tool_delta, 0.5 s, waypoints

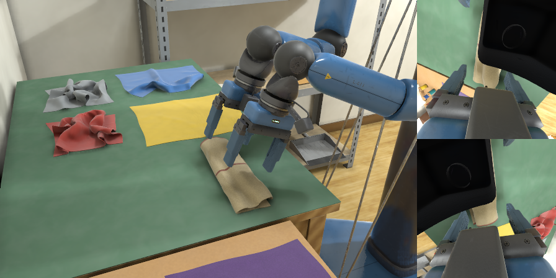R 38 450 788, -35 93 -13, -88 -37 -31, 88. L 79 449 674, -35 93 -12, 88 37 31, 88. Base. Camera 1312, -1 50 86, 100 2 0

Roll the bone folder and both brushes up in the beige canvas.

R500512512536500500506 L500487512464500500506 B500500500
